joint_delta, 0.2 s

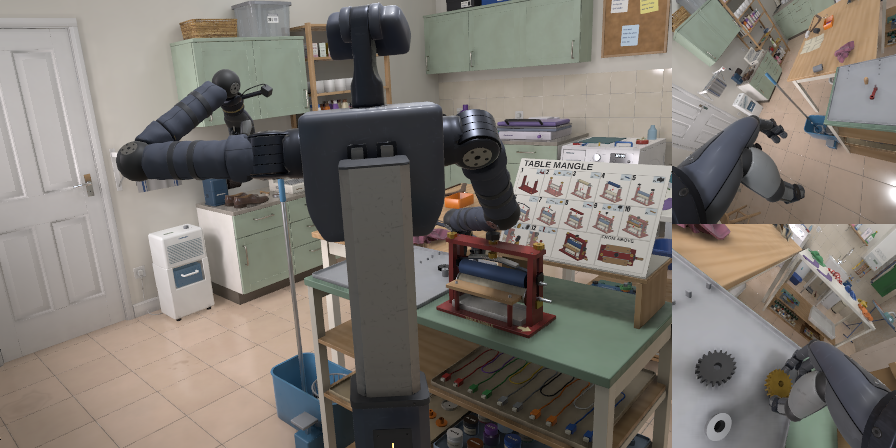R joints 40 23 -47 53 6 -62 77, 654 -324 30, 1 -1 -100, 71 -70 1, 22, tips 15 21 124, 15 71 125, 6 45 63, -10 43 56, -22 42 51. L joints 79 84 -42 128 86 -93 42, 410 346 512, 0 1 -100, -100 0 0, 75, tips 15 -2 125, 24 -92 125, 6 -92 126, -10 -40 66, -21 -40 59. Torso joints 902. Base. Camera -1142 19 701, 96 6 -26, 4 -100 -8

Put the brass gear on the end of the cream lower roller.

R520515439498538505530485t501521495i504480494m500499500r500500500l500500500 L499501499502499502501501t500500500i500500500m500500500r500500500l500500499 T501 B500500500
